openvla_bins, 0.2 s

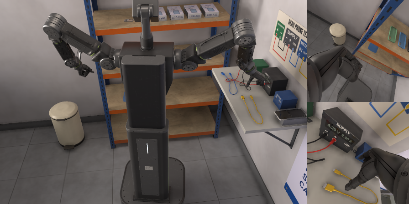R 597 -93 1618, 4 80 60, 100 2 -9, 59, tips 13 -10 103, 13 86 105, 5 37 62, -8 34 56, -18 32 50. L -391 -192 1786, 82 33 47, 53 -14 -84, 0, tips 18 -37 68, 15 -40 105, 5 -37 63, -8 -33 56, -19 -32 50. Base. Camera 1026, -4 -80 -60

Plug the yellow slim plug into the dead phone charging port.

128 142 145 128 126 126 138 128 135 125 128 121 122 128 128 128 128 128 128 128 128 128 128 128 128 128 128 128 0 128 128 128 128 128 128 128 128 128 128 128 128 128 128 128 128 128 128
